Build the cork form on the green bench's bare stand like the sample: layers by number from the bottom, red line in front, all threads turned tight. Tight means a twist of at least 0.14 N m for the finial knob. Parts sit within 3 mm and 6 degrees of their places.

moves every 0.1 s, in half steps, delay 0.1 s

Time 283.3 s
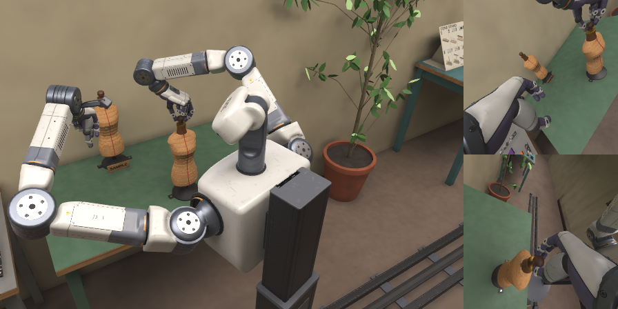C536 R456680563500600501599499516020t514528625i523563626m506564625r490543556l478542551e509620549 L394665506500600500510500401041t515481624i524425626m507425625r490459566l479461560e393650406

Rt504516495
R501500502498496501500t502508498i500496499m500497499
R500500500498490501500t500499500i500501500m500501500
R498500501497462500500t500498500i500503500m500502500e512488496
R498500501497424500500t500496500i499505500m500505500
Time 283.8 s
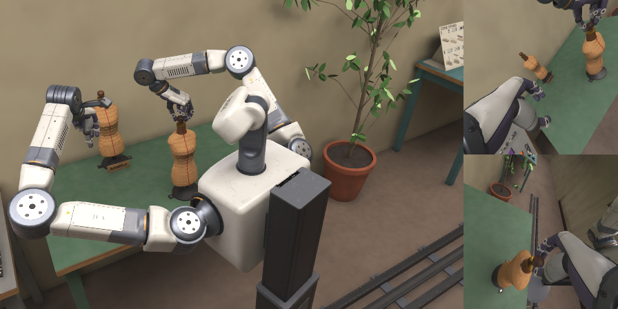C536 R456680563500600501598500520022t514527625i524564626m506565625r490543556l478542551e510619548 L394665506500600500510500401041t515481624i524425626m507425625r490459566l479461560e393650406

R500500500497396500500t500496500
R500500497498386501500i500503500e566474516
R502500499498384501500t500499500r500499502l500499501
R502500499500386500500t501501500r500500504l501498505e583488531
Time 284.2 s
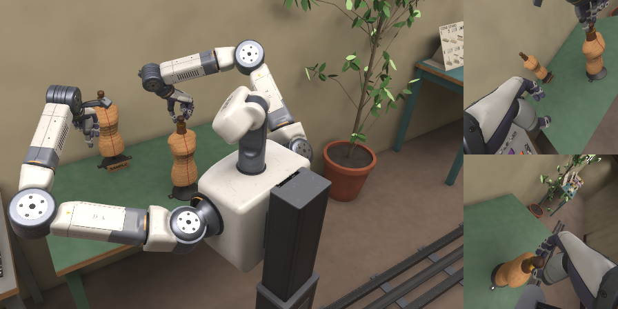C536 R455680563500600500560500580031t514523625i523569626m506569625r490543556l478542551e523614551 L394666506500600500510500401041t515481624i524425626m507425625r490459566l479461560e393650406

R500500500500388500500r500499504l500499504
R500500500500388500500r500497504l501498504
R500500500498386501500r500498504l501498503e601532557
R500500500498384501500r500499505l501499504
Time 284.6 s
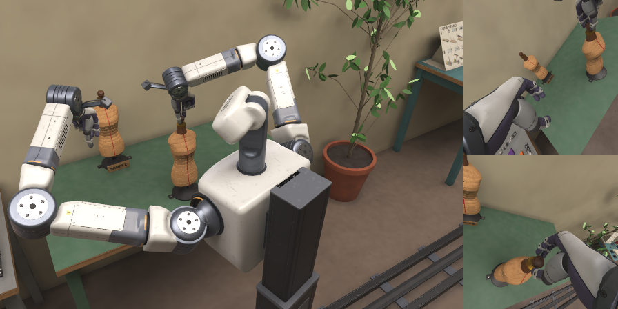C536 R455680563501600500485500599030t515524625i523569626m506569625r490540561l478539556e541617561 L394666506500600500510500401041t515481624i524425626m507425625r490459566l479461560e393650406

R500500500498386501500l500500502e594560558
R501502502498388501500
R500502500498388501500r500500501l500500501e568576551
R500502500498394501500
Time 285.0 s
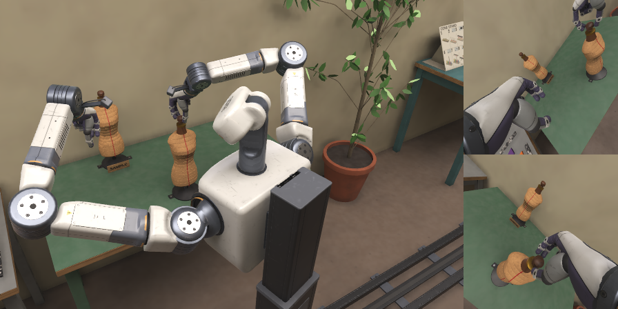C536 R456680563501600500419501558030t515524625i523569626m506569625r490540565l478539559e557630572 L394665506500600500510500401041t515481624i524425626m507425625r490459566l479461560e393650406

R498500501498396501500e520600551
R498502501497394500500e491622556
R499504506497392500500e466614544
R501504504497390500500
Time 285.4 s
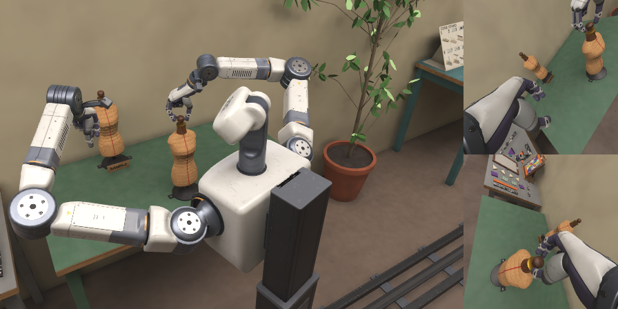C536 R455680563500600501401501488030t515524625i523569626m506569625r490540566l479539560e557651581 L394665506500600500510500401041t515481624i524425626m507425625r490459566l479461560e393650406

R500502500497386500500
R499500498497384500500
R499500498497400500500
R499502498497442500500
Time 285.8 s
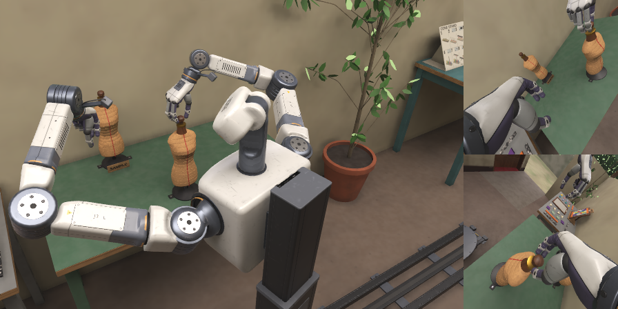C536 R456680563499600500438500422030t515524625i523569626m506569625r490540566l479539560e543659583 L394665506500600500510500401041t515481624i524425626m507425625r490459566l479461560e393650407

hold
hold
hold
R500500500502500499500t500505500i500495500m500496500
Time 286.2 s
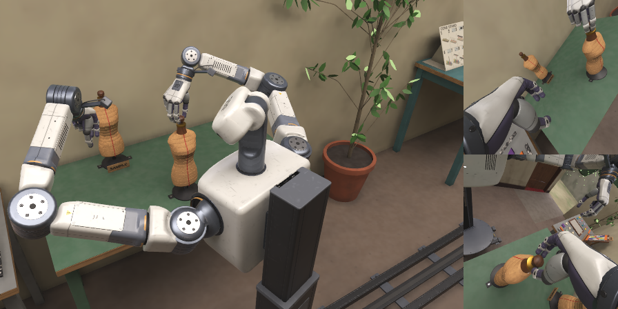C536 R456680563499600499451499413030t515524625i523569626m506569625r490540566l479539560e540660583 L394665506500600500510500401041t515481624i524425626m507425625r490459566l479461560e393650407

R498500501502506499500t500506500i500494500m500495500e507490499
R498500501502544499500t500506500i500494500m500495500e540484502
R501500502502588499500t500501500i500499500m500495500
R504500499500612500500t500506498i500496499m500498499
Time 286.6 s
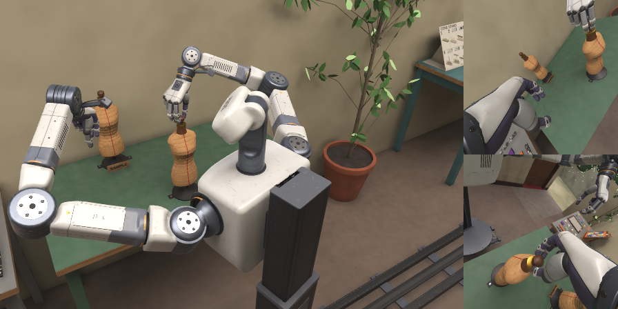C536 R455680563501600500436501424023t514527625i524565626m506564626r490540566l479539560e547657583 L393666506500600500510500401041t515481624i524425626m507425625r490459566l479461560e393650406

R504498499498616501500t502512497i499493498m500497498r500500498l501501498e573468493
R500498500500612503500t502517495i499490497m500493496r500500497
R498498501501608502500i498490497m499491497l501500497
R500498500501608502500i498490497m499491497r500500497l501500497e506450482
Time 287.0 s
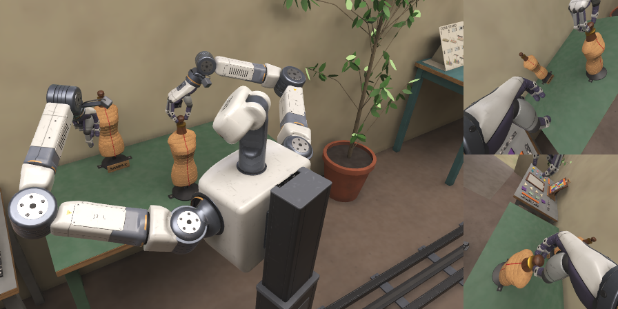C536 R456680563501600500400501491020t514529624i524564626m507565625r490540564l479539558e558650581 L394665506500600500510500401041t515481624i524425626m507425625r490459566l479461560e393649406

R498498501500610500500t503516495i498490497r500500497
R498498501500612500500r500500497l500500498e459434474
R498498501500614500500r500500497l500500498
R498498501503616500500
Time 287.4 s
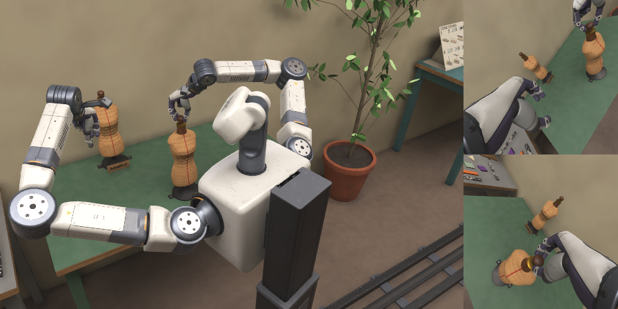C536 R456680563501600499422501563020t515529624i524564626m506563625r490540561l479539555e551638576 L394665506500600500510500401041t515481624i524425626m507425625r490459566l479461560e393650407

R498498501502616499500m500493497r500501497l500501498e408438458
R498498501502618499500
R498498501500618500500e407434434
R498498501500616500500r500501498l500501498e416426416
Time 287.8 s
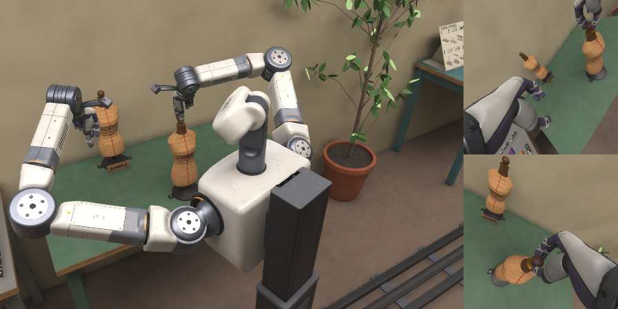C536 R456680563500600500502500600020t515528624i524563626m506563625r490541558l479540553e533627567 L394665506500600500510500401041t515481624i524425626m507425625r490459566l479461560e393649406

R500498500502618499500e418436412
R500498500500616497500e421474435
R500498503499618498500r499502499l500501500
R500498503498616501500e436516474
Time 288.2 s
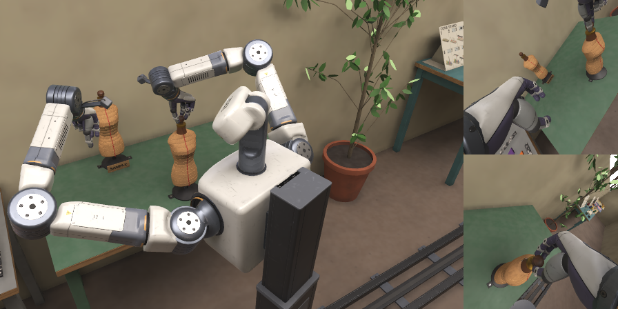C536 R456680563500600500567500574020t515528624i524563626m506563625r490542556l478541551e517620554 L393666506500600500510500401041t515481624i524425626m507425625r490459566l479461560e393650407

R501498502500614500500e445504462
R500498500500582500500e461496464
R500496500500542500500
hold
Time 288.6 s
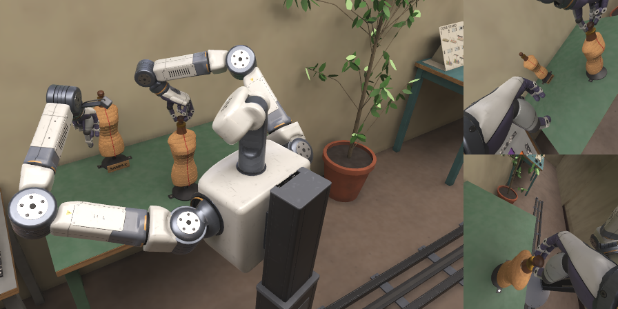C536 R455680563501600501598499517020t514529624i524563625m506564625r490543556l478542551e509620548 L393666506500600500510500401041t515481624i524425626m507425625r490459566l479461560e393650407

hold
hold
R500498500498494501500t503511497i499495498m500495498
R500500500498482501500t501503500i500499500m500499500
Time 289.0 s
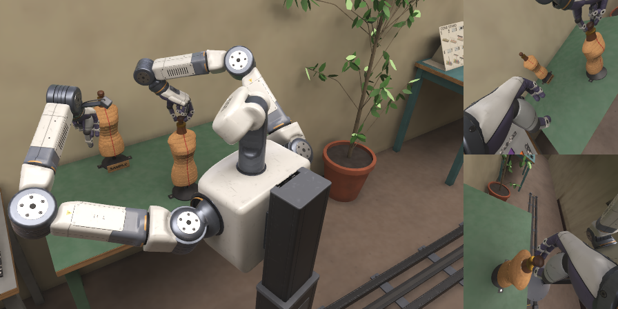C536 R455680563500600500599500515020t514529624i524563625m506564625r490543556l478542551e509620548 L393665506500600500510500401041t515481624i524425626m507425625r490459566l479461560e393650407

R500498500500446500500t500498500i500501500m500502500
R500498500500410500500t499496500i500503500m500504500e538472500
R500500500500390500500t499496500i500504500m500504500
R500500500500384500500
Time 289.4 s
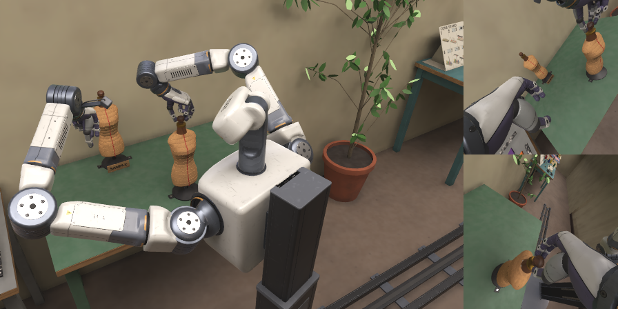C536 R455680563500600500577500564027t514525625i524566626m506567625r490543556l478542551e516616549 L393665506500600500510500401041t515481624i524425626m507425625r490459566l479461560e393650406

R500500500500386500500t500499500i500503500r500499502l500499501e578484528
R500500500500386500500t501500500r500498506l501498505
R502500499500388500500t501501500r500499504l500499503e592506542
R502500499500386500500r501497504l501499505
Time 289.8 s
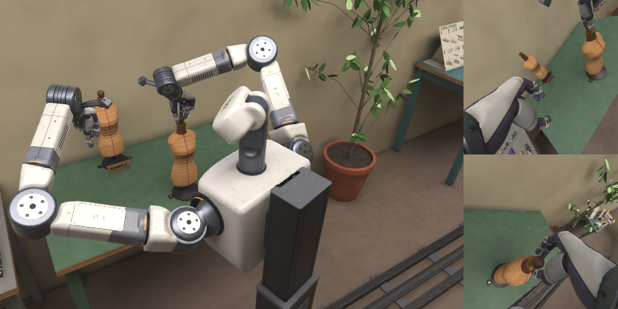C536 R455680563500600500517500598030t514524625i524569626m506568625r490541559l478540554e533614556 L394666506500600500510500401041t515481624i524425626m507425625r490459566l479461560e393650406

R500500500500386500500m501501500r501498504l501499504e600536559
R500500500498388501500
R500502500497386500500r500500502l500499502e590564559
R501502502497388500500r499500502l500500501
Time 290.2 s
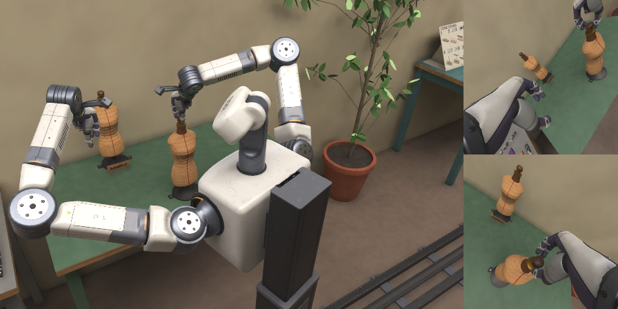C536 R455680563500600500441500581030t515525625i524569626m507569626r491539564l479539558e552624568 L394665506500600500510500401041t515481624i524425626m507425625r490459566l479461560e393650406

R501502502498392501500r499501501l500500501
R498502501498394501500r500501501e537590550
R498502501498394501500r500501501e507606551
R500500503497392500500e481620550
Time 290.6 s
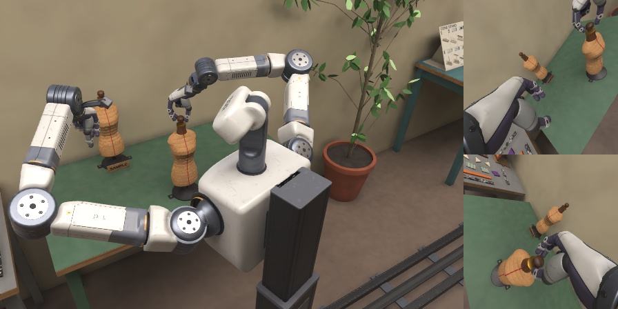C536 R455680563500600501400500508030t515525625i524569626m507569626r490540565l479539559e560642578 L394665506500600500510500401041t515481624i524425626m507425625r490459566l479461560e393650406

R501502504497392500500
R500504503497388500500
R499502498497384500500
R499500498499386498500
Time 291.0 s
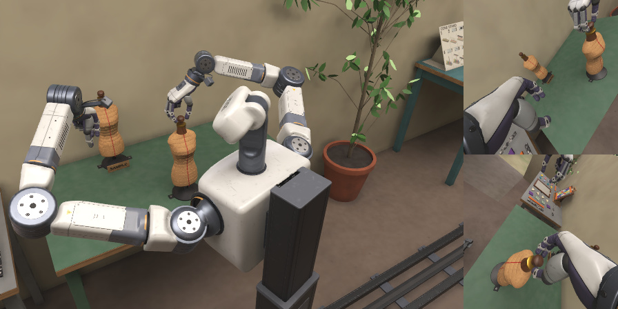C536 R456680563500600501423500436030t515525625i524569626m507569626r490540566l479539560e549656583 L394665506500600500510500401041t515481624i524425626m507425625r490459566l479461560e393650407

R499500498499416498500
R499502498499460498500
R500502500499490498500
hold
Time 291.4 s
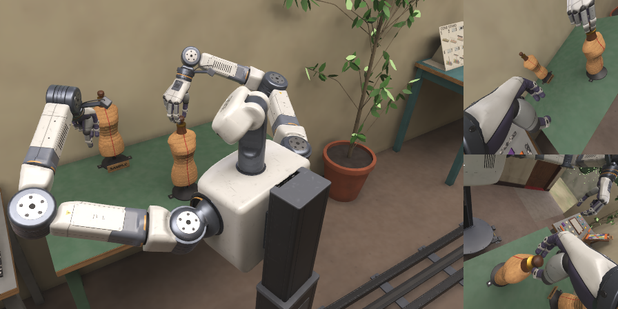C536 R455680563500600500452500412030t515525625i524569626m507569626r490540566l479539560e540659583 L393666506500600500510500401041t515481624i524425626m507425625r490459566l479461560e393650406

hold
Rt500506500i499494500m500494500
R500500500
Rt500506500i500494500m500494500
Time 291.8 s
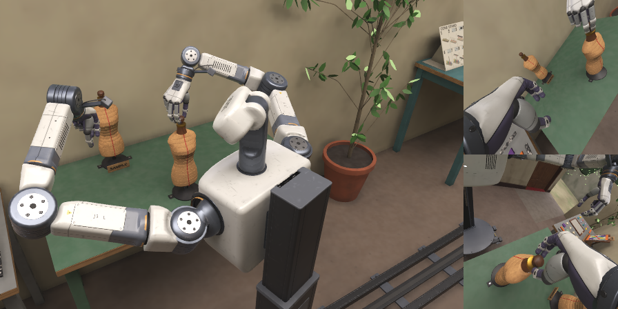C536 R455680563500600500452500412023t515527625i524566626m507565626r490540566l479539560e540659583 L394666506500600500510500401041t515481624i524425626m507425625r490459566l479461560e393650406

Rt501503499i500498499m500499499
Rt501509497i499496498m499496498r500500499l500500499
Rt502515496i499493498m499494497r500500497l501500497
R500500500500514500500t502517495i499491498m499492497
R502498499500554500500r500500497
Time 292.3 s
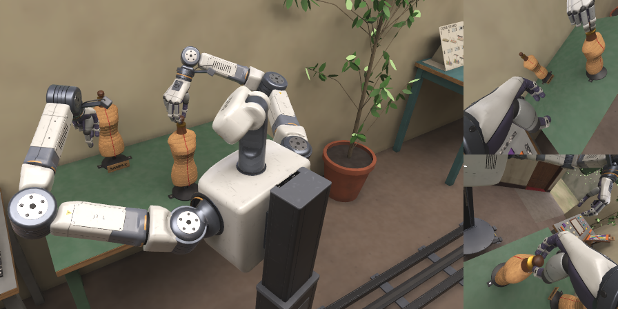C536 R455680563500600500449500414020t514529624i524565626m506564625r490540563l479539557e541659583 L393666506500600500510500401041t515481624i524425626m507425625r490459566l479461560e393650406

R502498499500592500500r500500497l501500498e578480502
R502498499500612500500l501500498
R502498499500616500500r500500497l500500498
R502500499501612502500i498491497r500500497l500500498
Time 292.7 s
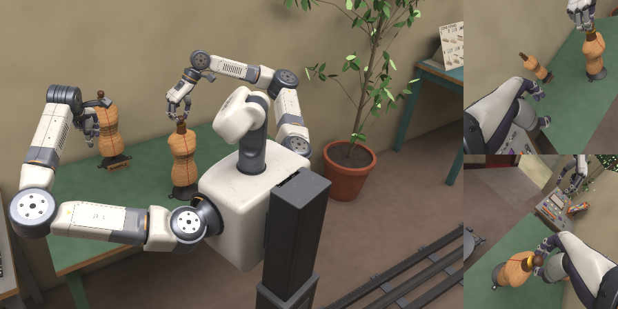C536 R456680563501600500409501458020t513529624i524565626m506564625r490540561l479539555e555654582 L394665506500600500510500401041t515481624i524425626m507425625r490459566l479461560e393650406

R499500498501608502500e528450483
R499498498501608502500t504515496r500501498l500501498
R499498498500608500500
R499498498502612499500e455434475
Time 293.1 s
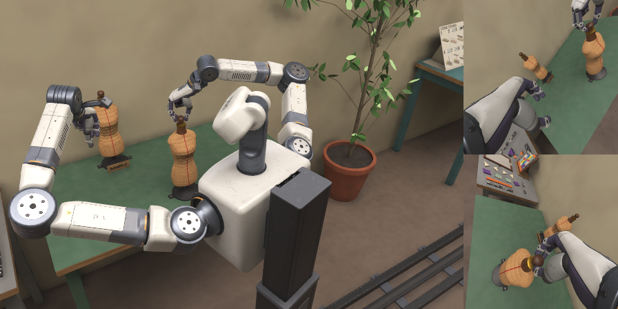C536 R456680563500600499405501532020t514529624i524565625m505564625r490540558l479540553e557644579 L394665506500600500510500401041t515481624i524425626m507425625r490459566l479461560e393650406

R497498500502614499500r500501499l500501499
R497498500502618499500
R498498501502618499500e404440456
R498498501503618498500t504516495r499501499l500501499e401442449
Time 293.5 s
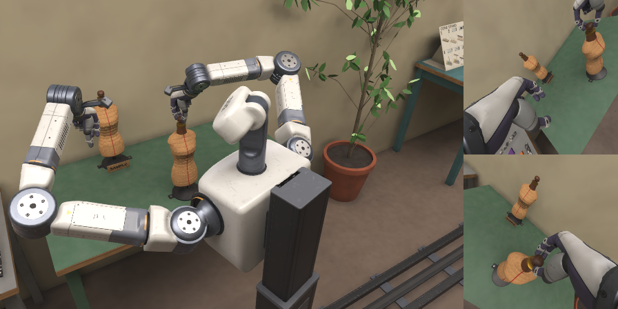C536 R456680563500600498456501590020t514529624i524564625m505563625r490541557l478541552e542632573 L394665506500600500510500401041t515481624i524425626m507425625r490459566l479461560e393650406

R497500500503618498500e405430428
R498498501502618496500e411426410
R498498501502618499500e416442413
R500498503502618499500
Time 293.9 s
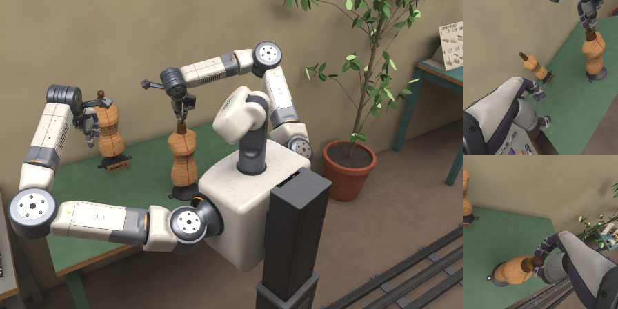C536 R456680563500600499545501589020t514529624i524564625m505563625r490542556l478542551e524619557 L394665506500600500510500401041t515481624i524425626m507425625r490459566l479461560e393650407

R500498503502618499500e426506464
R500498503499618498500e434514471
R500498503499614498500m501495498r500501499e443504461
R500498503499576498500
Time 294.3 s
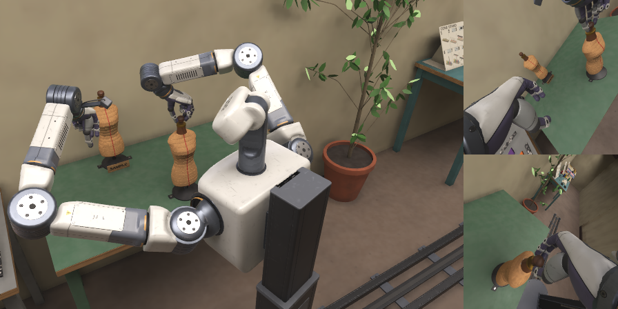C536 R456680563500600500592500539020t514528624i524564625m505563625r490542556l478542551e511620551 L393666506500600500510500401041t515481624i524425626m507425625r490459566l479461560e393650406

R500496503e484496482
R500498503500506500500
hold
hold
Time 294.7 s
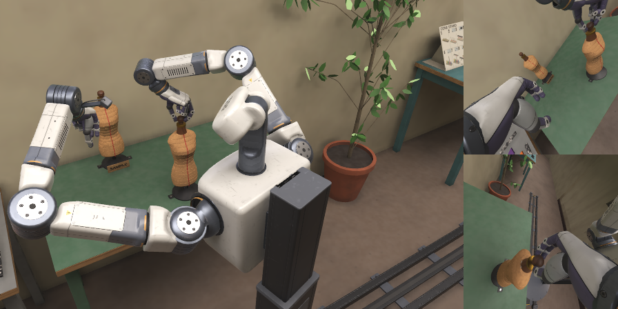C536 R455680563500600500599500516020t514529624i524564625m506564625r490543556l478542551e509620548 L394665506500600500510500401041t515481624i524425626m507425625r490459566l479461560e393650406

R500498503499494498500t502509498i499495499m500497499
R500498503499482498500t500501500i500499500m500499500
R501498502500448500500t500498500i500502500m500502500
R501500502500412500500t500496500i500504500m500504500
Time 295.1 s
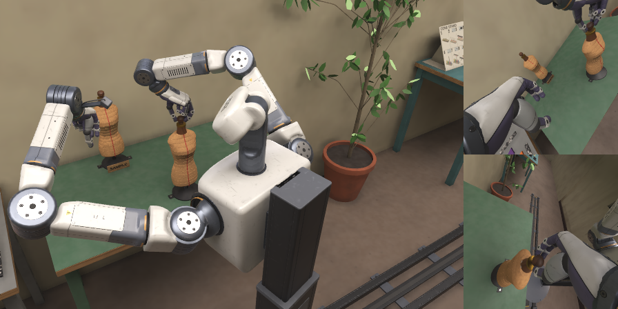C536 R455680563500600500597500524022t513527624i524565626m506565625r490543556l478542551e511619548 L394665506500600500510500401041t515481624i524425626m507425625r490459566l479461560e393650406

R500500500500390500500e556472509
R500500500500384500500
R499498498500386500500t501500500m500501500r500499504l501498502e578482525
R500498500500386500500m500501500r500499503l500499502
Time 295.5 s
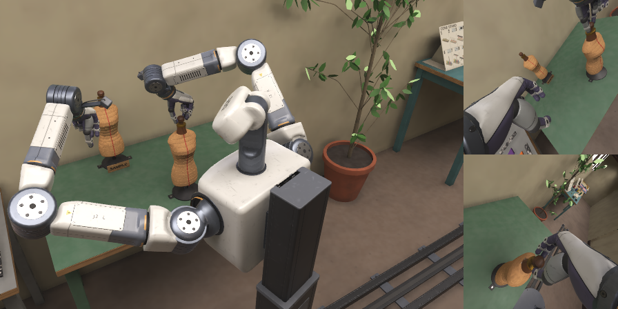C536 R455680563500600500555500584029t513524624i524568626m506568625r490543556l478542551e524614552 L394665506500600500510500401041t515481624i524425626m507425625r490459566l479461560e393650406

R500500500500384500500r500498507l501498505e594506545
R500500500498386501500t501500500r500499504l500499503
R502500499498388501500l501498504e599536557
R503500500498388501500r500500502l501499503
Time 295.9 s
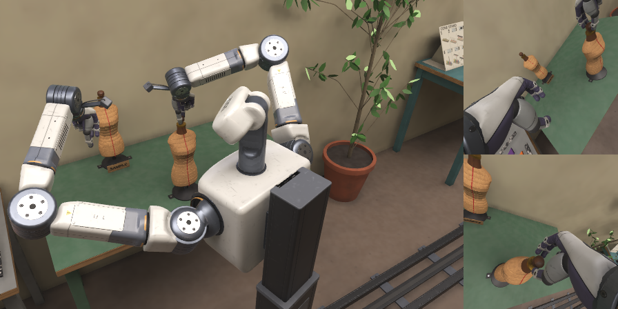C536 R455680563500600500477500597029t514525624i524569626m506569625r490541562l478540555e543618562 L394665506500600500510500401041t515481624i524425626m507425625r490459566l479461560e393650406

R501500502500386500500r500500502
R500502503498388501500r500500502l500500502e576574554
R500502503498390501500r500500502
R498502501498394501500e536586545
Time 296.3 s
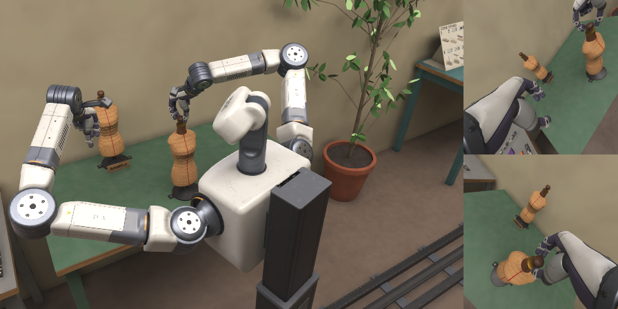C536 R456680563501600500410500544029t515525624i524569626m506569625r490541565l479539559e558632573 L394665506500600500510500401041t515481624i524425626m507425625r490459566l479461560e393650406

R498502501498394501500e508610552
R500502503497394500500e478620550
R501502504496392498500l500500501e459602538
R500504503496390498500
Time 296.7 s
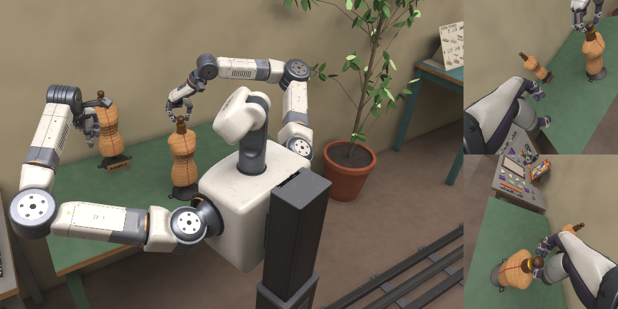C536 R455680563500600501402500481029t515525624i524569626m506569625r490541565l478539559e556653582 L394665506500600500510500401041t515481624i524425626m507425625r490459566l479461560e393650407

R499502498497384500500
R499500498497384500500e409524501
R499500498497416500500
R499500498499460498500
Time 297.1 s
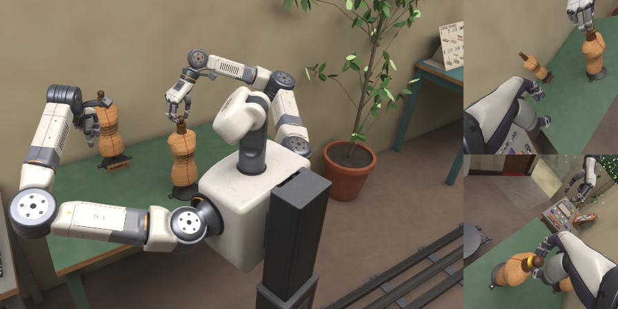C536 R455680563500600500444500417029t515525624i524569626m506569625r490541566l478539560e541659583 L394665506500600500510500401041t515481624i524425626m507425625r490459566l479461560e393649406

hold
hold
R502500499500500500500
Rt500505500i500494500m500495500
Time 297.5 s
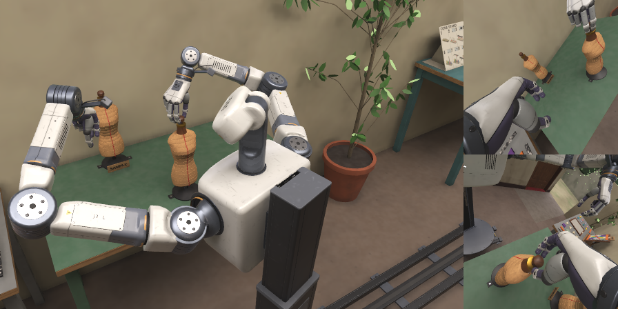C536 R456680563500600500451500413029t515525624i524569626m506569625r490541566l478539560e540659583 L394665506500600500510500401041t515481624i524425626m507425625r490459566l479461560e393650407

R498502501
Rt500505500i500494500m500495500
R501500502t500499500i499499500m500495500
Rt500505499i499496499m500498499l501501499
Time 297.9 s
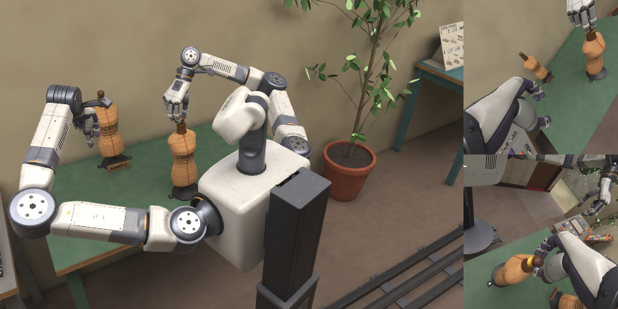C536 R455680563500600500452500413023t515526625i524564626m506564626r490541566l478539560e540659583 L394665506500600500510500401041t515481624i524425626m507425625r490459566l479461560e393650406

Rt501512497i499493498m500496498r500500497l501501498
R501500502500514500500t501515496i499492497m500495497l501501497
R501500502500554500500t501511497i499494498m500496498r500500497
R501500502500592500500r500500497l501500498e578480502
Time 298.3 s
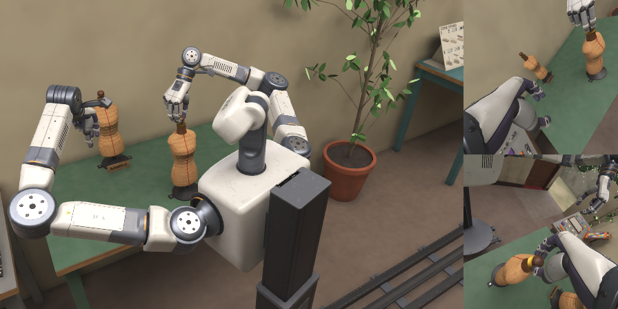C536 R455680563501600500432500426020t515529624i524564625m507564625r490541563l479540557e544659583 L393666506500600500510500401041t515481624i524425626m507425625r490459566l479461560e393650406

R501500502500612500500i498493498m499495498l500500498
R500500500501614502500t502512497i498492498m499494498r500500497l500500498
R500500500501612502500t502513496i498491497m500493497l500500498
R500500500501608502500t502514496m500493497r500501497l500501498e528450483
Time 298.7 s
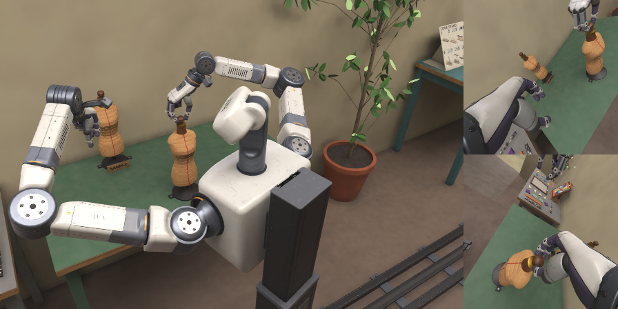C536 R456680563501600500401501486020t515529624i524564626m506564625r490541560l479540555e557652582 L394665506500600500510500401041t515481624i524425626m507425625r490459566l479461560e393650406

R500500500500608500500i499491497l500501498
R500498500500610500500r500501497l500501498
R500500500500612500500l500501498
R498500501500616500500e434432468
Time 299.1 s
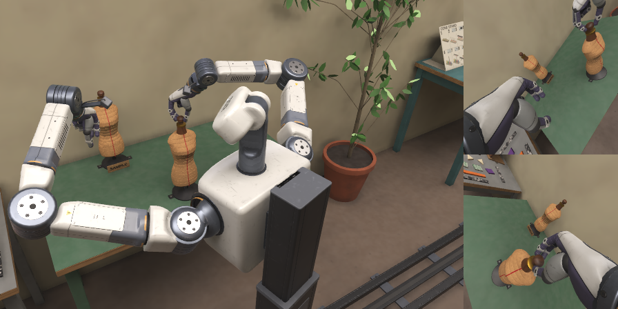C536 R456680563501600500418501558020t515529624i525564625m506564625r490542557l478541552e554641578 L394665506500600500510500401041t515481624i524425626m507425625r490459566l479461560e393650407

R498498501500618500500r499501499
R500498500502618499500
R500500500502616499500e403448452
R498500501502616499500e410430431
